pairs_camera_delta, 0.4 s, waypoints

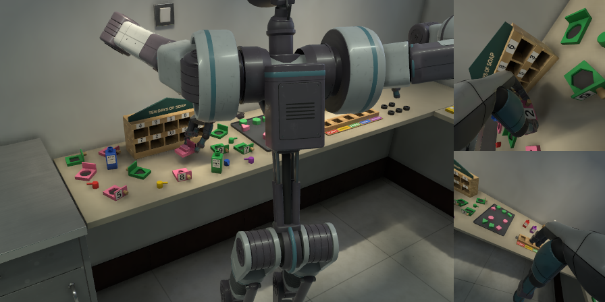R 589 -241 1612, -2 87 49, -40 -45 80, 119, tips 21 -14 152, 30 130 154, 6 130 155. L -139 -24 1727, -38 91 16, 64 38 -66, 30, tips 21 -24 153, 21 -94 154, 9 -55 78. Camera 897, 2 -87 -49

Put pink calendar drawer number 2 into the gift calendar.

R: position x=+0 y=+0 z=+0 rotation rx=+0.0 ry=+0.0 rz=+0.0 thumb thumb_x=+0 thumb_y=+0 thumb_z=+0 index index_x=+0 index_y=+0 index_z=+0 middle middle_x=+0 middle_y=+0 middle_z=+0 | L: position x=-26 y=+0 z=-12 rotation rx=-0.6 ry=+27.5 rz=+15.3 grip=-15 thumb thumb_x=+2 thumb_y=-28 thumb_z=-6 index index_x=+4 index_y=+28 index_z=-6 middle middle_x=+0 middle_y=+0 middle_z=+0
